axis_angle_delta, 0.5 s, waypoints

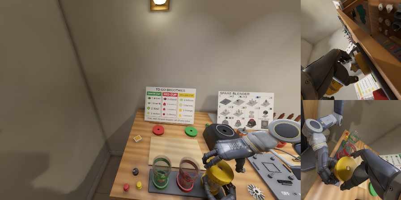R 363 -258 179, -1 0 -100, 10 100 -1, 96, tips 16 -13 123, 24 105 125, 7 106 125, -10 40 66, -22 39 59. L 358 -258 67, 98 1 -18, -1 100 0, 57, tips 15 -10 125, 21 -82 125, 4 -84 126, -12 -85 121, -28 -87 109. Base. Camera 122 6 614, 86 8 -50, 9 -100 0

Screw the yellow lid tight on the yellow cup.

right position: 0.1 0.0 -1.0; rotation: 0.01 0.00 1.00 48.0; gripper: 8.8; thumb: -0.1 1.1 0.2; index: 0.0 -0.8 0.1; middle: 0.0 -0.8 0.0; ring: 0.0 0.0 -0.1; little: 0.0 0.0 -0.1
left position: 0.0 0.0 0.0; rotation: -0.92 -0.37 0.15 0.1; gripper: 4.2; thumb: 0.5 -6.0 -2.5; index: -0.1 3.6 -1.0; middle: 0.1 2.2 -0.6; ring: 0.0 0.9 -0.1; little: 0.0 0.1 0.0
base: 0.0 0.0 0.0
